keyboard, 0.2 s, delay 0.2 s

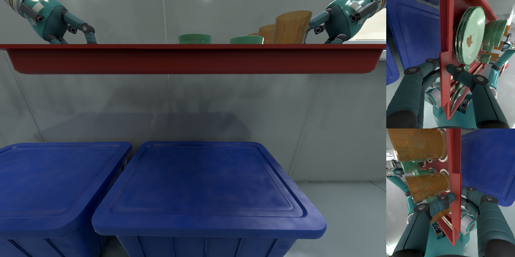R 244 -27 392, -79 61 -1, 61 79 -1, 0, tips 0 1 142, 12 18 147, -12 18 147. L -238 -26 402, 78 63 0, 63 -78 0, 1, tips 0 0 142, 12 -18 147, -12 -17 146. Base. Head 0 23. Camera 578, 0 39 92, 100 0 0

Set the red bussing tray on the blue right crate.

R> d8 f31 w5 L> d8 f31 w9 x1
